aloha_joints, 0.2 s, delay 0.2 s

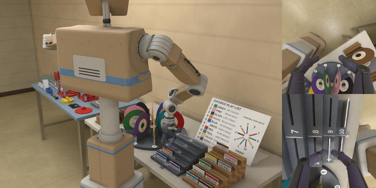R joints 47 23 -96 79 -57 -32 -22, 273 -194 94, -3 1 -100, -94 35 3, 10, tips 0 -14 146, 0 13 146. L joints 65 73 -79 117 -83 -9 -12, 267 417 310, -5 -3 -100, 82 58 -6, 52, tips 0 34 146, 0 -34 146. Torso joints 736. Base. Camera -1020 -877 880, 79 53 -31, 55 -83 -1
[1.138, 1.269, -1.370, 2.040, -1.447, -0.155, -0.209, 0.41, 0.000, 0.034, 0.146, 0.000, -0.034, 0.146, 0.812, 0.405, -1.676, 1.371, -0.992, -0.559, -0.389, 0.08, 0.000, -0.014, 0.146, 0.000, 0.013, 0.146, 0.736, 0.000, 0.000, 0.000]

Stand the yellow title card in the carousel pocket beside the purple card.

[1.138, 1.269, -1.370, 2.041, -1.446, -0.155, -0.209, 0.42, 0.000, 0.034, 0.145, 0.000, -0.034, 0.146, 0.880, 0.678, -1.696, 1.620, -0.991, -0.542, -0.407, 0.14, 0.000, -0.018, 0.146, 0.000, 0.017, 0.147, 0.736, 0.000, 0.000, 0.000]
